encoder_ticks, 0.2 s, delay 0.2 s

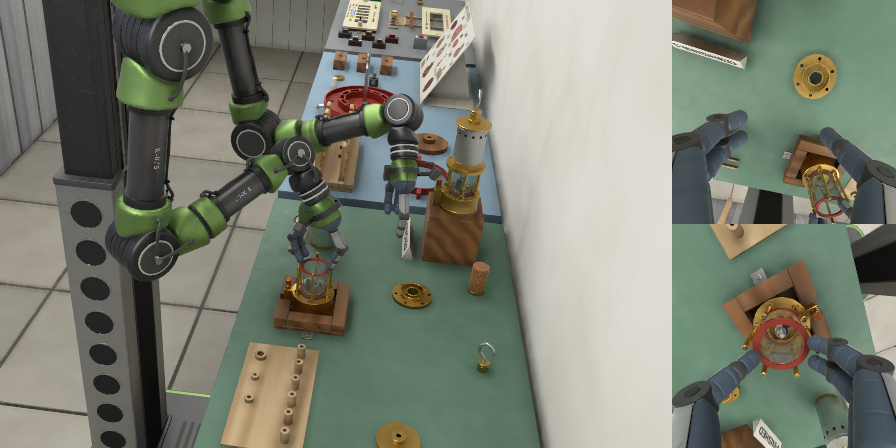R joints -46 -15 125 -36 -92 -119, 335 -43 987, 0 2 -100, -93 37 1, 49, tips 0 -33 145, 12 32 147, -12 32 147. L joints -8 7 109 38 -98 120, 498 94 1021, 0 0 -100, 19 -98 0, 74, tips 0 46 145, 12 -45 147, -12 -45 146. Torso joints 759. Base. Camera 420 -1333 1901, -3 84 -54, 99 9 8
1519,1877,3473,1643,1004,699,49,0,-33,145,12,32,147,-12,32,147,1957,2123,3285,2480,936,3417,74,0,46,145,12,-45,147,-12,-45,146,759,0,0,2048

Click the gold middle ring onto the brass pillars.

1530,1888,3517,1645,965,659,49,0,-34,145,12,32,147,-12,33,147,1945,2141,3219,2483,961,3373,75,0,47,145,12,-45,146,-12,-45,146,759,0,0,2048
